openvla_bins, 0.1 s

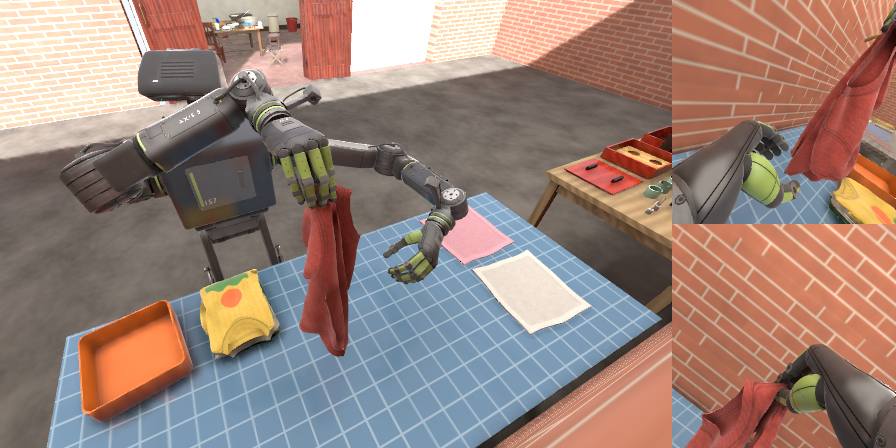R -16 -44 481, 33 92 21, 47 3 -88, 0, tips 15 39 125, 22 50 126, 5 47 126, -13 47 122, -27 49 109. L 130 90 717, -85 48 22, -9 -55 83, 46, tips 15 -16 124, 21 -77 125, 4 -77 125, -12 -78 121, -27 -80 110. Base. Camera 1607, 0 -74 -68

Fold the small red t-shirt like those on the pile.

128 128 128 128 128 128 0 128 128 128 128 128 128 128 128 128 128 128 128 128 128 128 131 125 127 131 126 130 121 128 128 128 128 128 128 128 128 128 128 128 128 128 128 128 128 128 128
